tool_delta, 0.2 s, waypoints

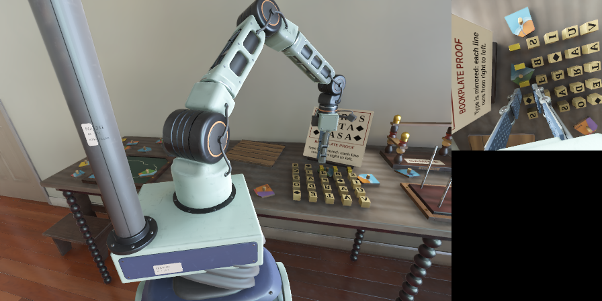R 361 406 775, -1 100 0, -24 -1 -97, 30. Base. Camera 488, -3 42 91, 100 7 0

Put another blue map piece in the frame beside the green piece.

R527495508500500501500
